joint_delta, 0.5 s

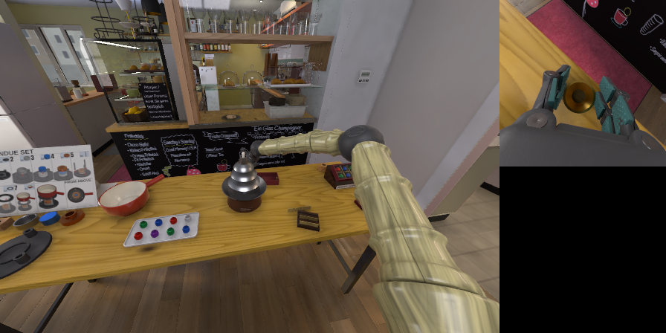R joints 106 26 51 71 109 32 12, 1039 -133 861, 50 27 -82, 47 -88 0, 54. Torso joints 574. Base. Camera 139 -15 1444, 83 -14 -53, -17 -99 0

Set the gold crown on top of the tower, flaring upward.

R549507494532495525544490 B500500500
